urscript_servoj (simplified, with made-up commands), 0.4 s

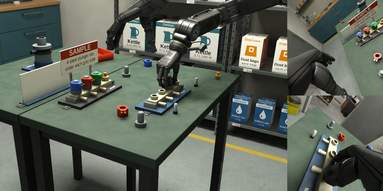R joints 64 34 -86 102 59 -47 11, 486 -7 51, 0 0 -100, 50 87 0, 28, tips 13 18 105, 20 58 106, 5 59 105, -8 33 55, -18 33 50. L joints 126 76 -121 116 74 -62 45, 505 333 260, 0 0 -100, -100 0 0, 81, tips 13 10 103, 18 -89 104, 3 -90 105, -11 -90 102, -24 -88 86. Torso joints 788. Base. Camera 262 1067 447, 26 -89 -37, -96 -29 2
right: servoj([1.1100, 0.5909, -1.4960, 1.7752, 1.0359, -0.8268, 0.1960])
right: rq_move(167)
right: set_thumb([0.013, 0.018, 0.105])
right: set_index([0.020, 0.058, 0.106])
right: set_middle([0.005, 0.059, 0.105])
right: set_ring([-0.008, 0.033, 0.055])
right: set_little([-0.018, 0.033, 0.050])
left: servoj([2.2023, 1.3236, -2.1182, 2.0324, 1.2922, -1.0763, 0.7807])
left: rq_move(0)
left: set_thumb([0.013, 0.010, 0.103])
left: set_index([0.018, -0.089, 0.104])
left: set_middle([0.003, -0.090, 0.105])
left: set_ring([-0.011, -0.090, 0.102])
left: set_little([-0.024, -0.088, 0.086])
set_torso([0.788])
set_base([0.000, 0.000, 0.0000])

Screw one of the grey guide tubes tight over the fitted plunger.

right: servoj([1.0909, 0.5871, -1.4844, 1.7937, 0.9466, -0.8597, 0.3223])
right: rq_move(223)
right: set_thumb([0.015, 0.046, 0.095])
right: set_index([0.018, 0.043, 0.100])
right: set_middle([0.005, 0.045, 0.099])
right: set_ring([-0.008, 0.033, 0.053])
right: set_little([-0.017, 0.033, 0.048])
left: servoj([2.2014, 1.3220, -2.1183, 2.0300, 1.2934, -1.0755, 0.7799])
set_base([0.000, 0.000, -0.0002])
